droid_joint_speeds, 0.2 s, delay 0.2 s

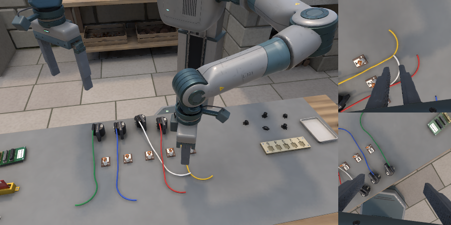R joints 95 10 -78 64 -91 103 -126, 722 -40 1093, 0 0 -100, 0 -100 0, 128. L joints 93 44 -105 85 94 -78 -26, 674 328 912, -1 0 -100, 92 40 -1, 20. Torso joints 718. Camera 1080 513 1498, -63 -38 -68, -52 85 1

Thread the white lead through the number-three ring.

[0.00, 0.00, 0.00, 0.00, 0.00, 0.00, 0.00, 0.00, -0.02, -0.05, 0.00, -0.07, 0.00, -0.02, -0.06, 0.84, 0.000]
